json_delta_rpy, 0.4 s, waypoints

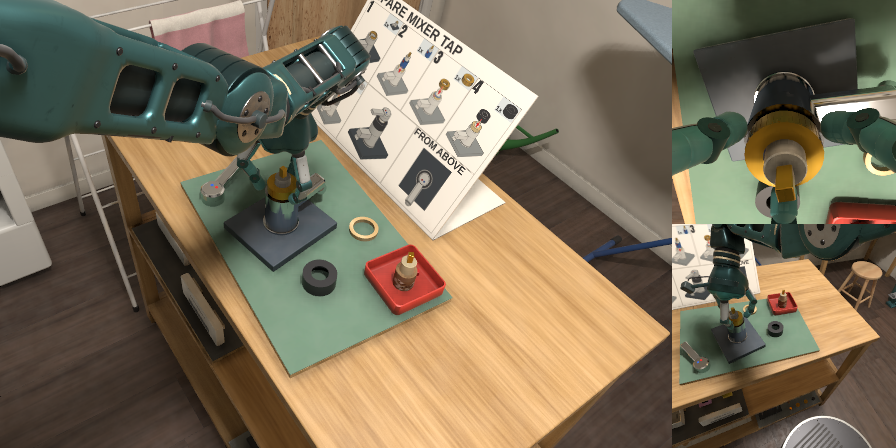R 547 121 124, 0 0 -100, 69 -73 0, 54, tips 0 -35 152, 30 17 153, -31 18 152. Base. Camera 24 -325 778, 57 36 -73, 62 -78 9

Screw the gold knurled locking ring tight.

{"arm": {"position": {"x": 0.2, "y": 0.3, "z": 0.2}, "grip": 0.34, "thumb": {"thumb_x": 0.0, "thumb_y": 2.0, "thumb_z": 0.0}, "index": {"index_x": -3.0, "index_y": -2.0, "index_z": 0.0}, "middle": {"middle_x": 2.0, "middle_y": -1.0, "middle_z": 0.0}}}
